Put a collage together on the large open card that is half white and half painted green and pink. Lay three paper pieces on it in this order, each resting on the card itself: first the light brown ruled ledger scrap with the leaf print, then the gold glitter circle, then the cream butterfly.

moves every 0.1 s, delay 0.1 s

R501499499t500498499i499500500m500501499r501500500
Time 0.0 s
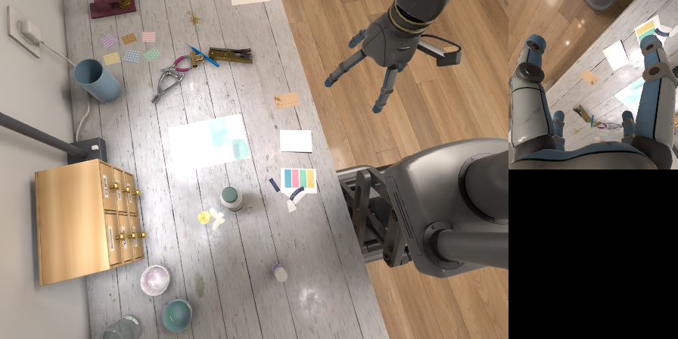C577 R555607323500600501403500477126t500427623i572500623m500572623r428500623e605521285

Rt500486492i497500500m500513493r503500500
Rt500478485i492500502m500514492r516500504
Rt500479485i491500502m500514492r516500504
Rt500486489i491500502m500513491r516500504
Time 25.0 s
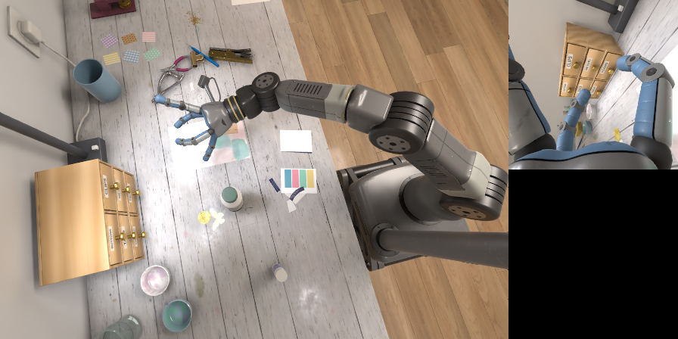C577 R457639300410519460536583457126t500398602i544500623m500598607r486500623e567608296

R489509468484496498500
R490510466486495498500
R494510470489495498500
R497509474491495498500
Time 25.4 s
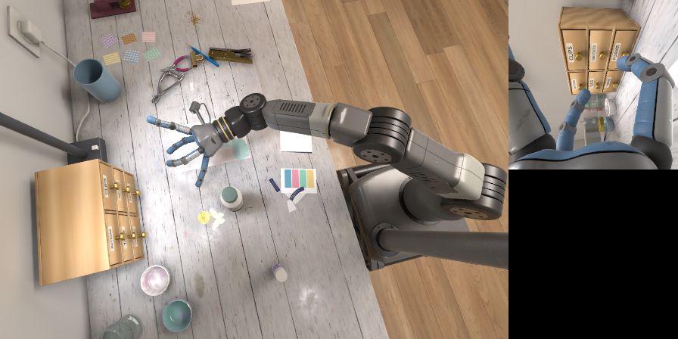C577 R452644286414512451543570442126t500398602i544500623m500598607r486500623e563616292

R500510477492495497500
R502511478492494497500
R503512479493494497500
R504512480494494497500
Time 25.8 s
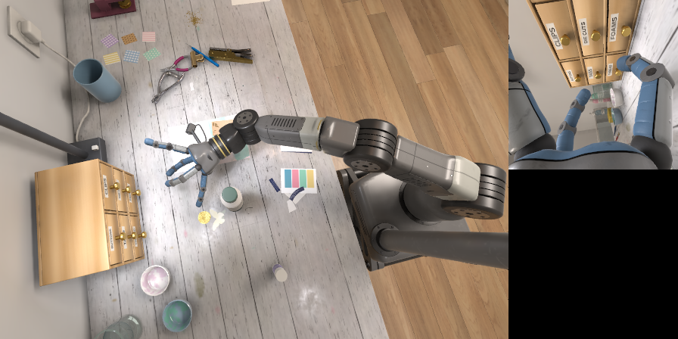C577 R452648277418509443550561438126t500398602i544500623m500598607r486500623e561621290

R504509483495495498500
R503506487497496499500
R502502493
hold
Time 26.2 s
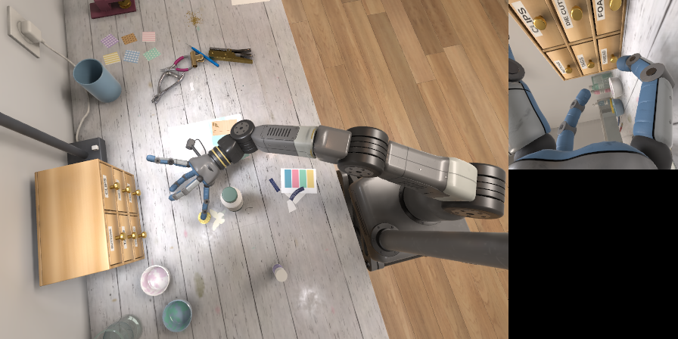C577 R453653269423507436557554438126t500398602i544500623m500598607r486500623e559626288

R502498500500500500500
hold
R501499499499500500500
R501503499498500498500
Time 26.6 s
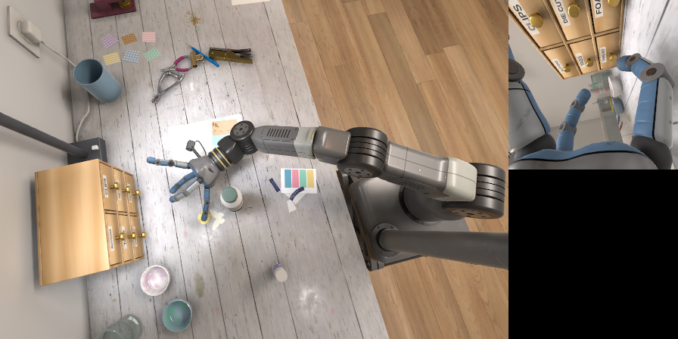C577 R453653269423507436557554438126t500398602i544500623m500598607r486500623e559626288

R501506499498500497500
R501505496503499501500
R502503492508497505500
R502502493508496505500
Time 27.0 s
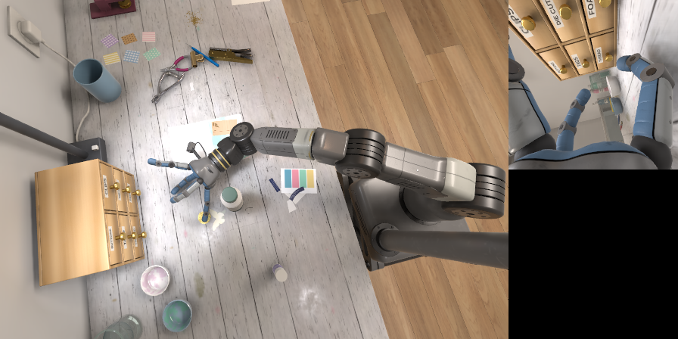C577 R453656268424509435558555440126t500398602i544500623m500598607r486500623e559627288

R502501495505497503500
R502501498503499501500
Rm500502498
R500502499501500501500m500503497
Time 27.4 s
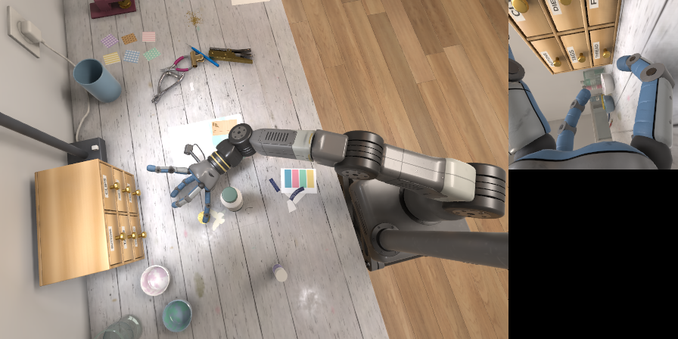C577 R454656266426510433558560445126t500398602i544500623m500596608r486500623e559628288

Rm500504497
Rm500505496
R500502501501501501500
R499501505502503501500
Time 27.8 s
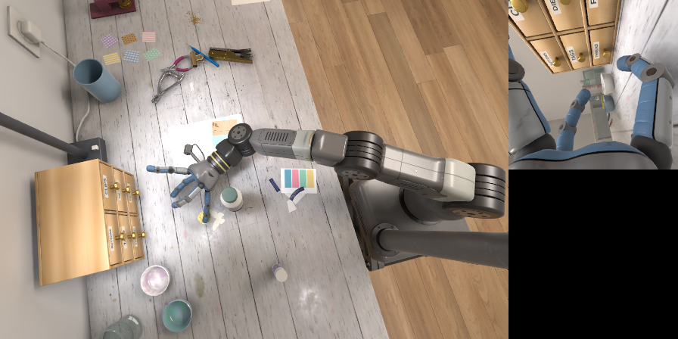C577 R454656266426510433558560445126t500398602i544500623m500596609r486500623e559629288

R498501510503506501500m500502498
R499500517505508501500m500502498
R499499522507509500500
R502498522508508501500m500501498
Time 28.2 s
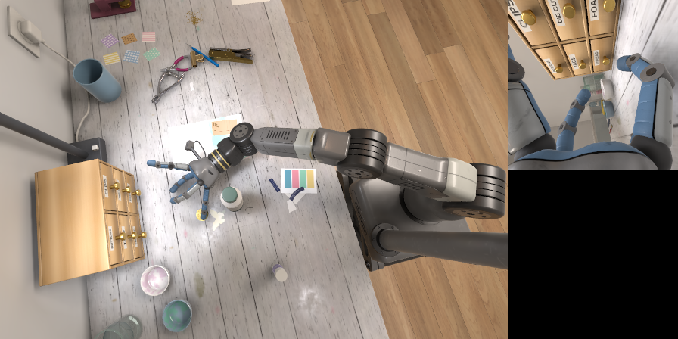C577 R453656272421513440553562442126t500398602i544500623m500596609r486500623e560623289

R505497521510506502500
R506497520510504501500m500501499
R506497519509503501500m500502498
R505497516508503501500m500505496
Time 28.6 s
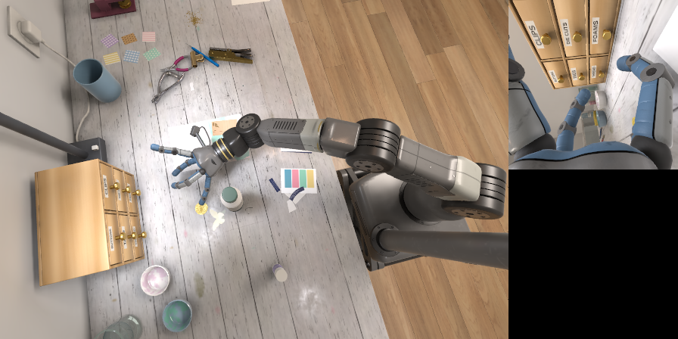C577 R454654280416519449548569446126t500398602i544500623m500593611r486500623e562616291

R504498512506502501500m500506495
R503499506
Rm500506495
Rm500507494
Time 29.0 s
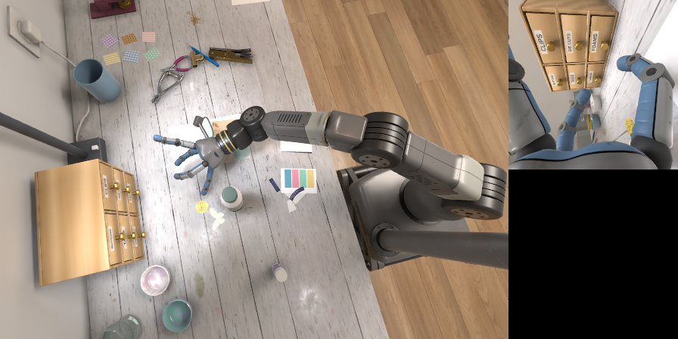C577 R455653284415521452546572449126t500398602i544500623m500594610r486500623e563614291

hold
R502500501m500506494
R502497500m500503496
R501494499m500504496
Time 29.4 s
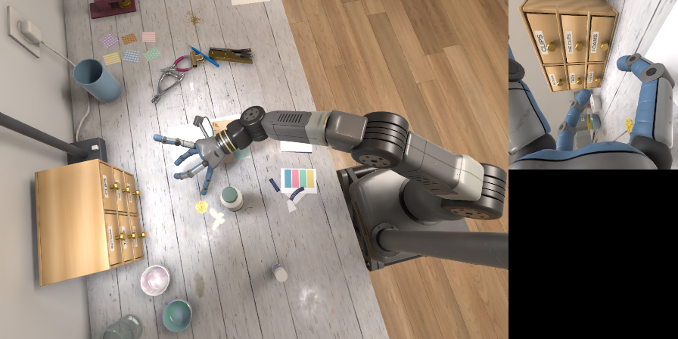C577 R455653285415521452546573449126t500398602i544500623m500596609r486500623e563614291

R498493492498499501500m500505495
R495495485496498500500m500505495
R494499480494497500500
R494502480492497500500
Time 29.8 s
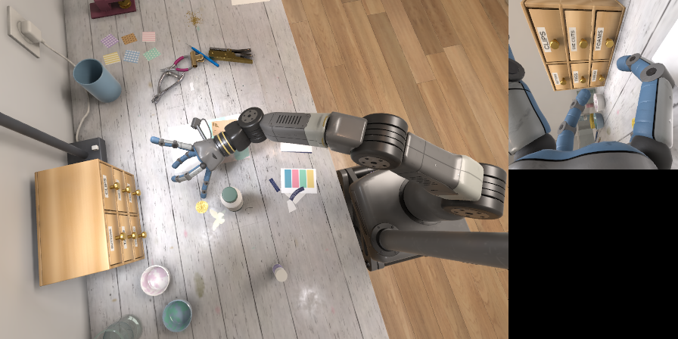C577 R453652280416519450548570447126t500398602i544500623m500599606r486500623e562616290

R496506486494498500500
R498509494496500500500
R500506498498500500500
hold
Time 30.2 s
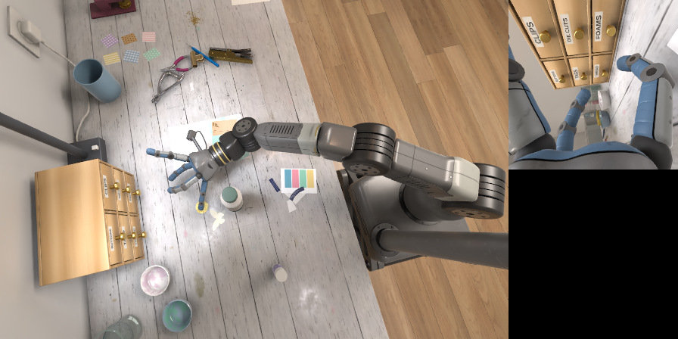C577 R451654275417515446549565442126t500398602i544500623m500599606r486500623e560621289

R502501503502501500500
R503499508505502501500
R505498514508503501500
R507497517510504501500
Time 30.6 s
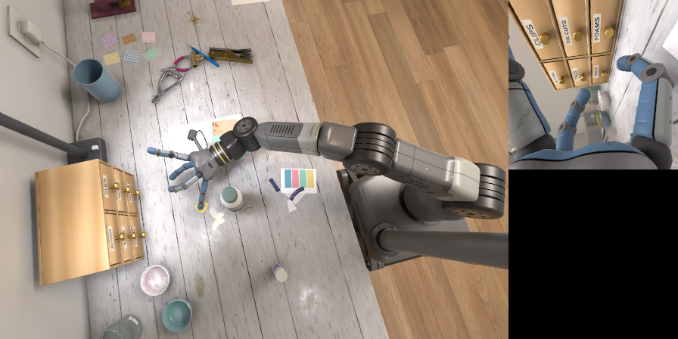C577 R452654277417516447549566443126t500398602i544500623m500597607r486500623e561620289

R508497518510503500500
R510497516510502500500
R513498513510501499500
R516499510509500498500
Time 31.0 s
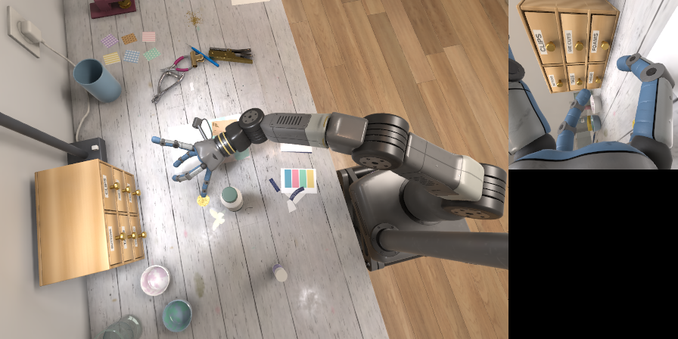C577 R455653284414523454546574451126t500398602i544500623m500597608r486500623e564611291

R515500508507500499500m500504496
R511500505505500499500
R507501503
R503501501502499500500m500504496
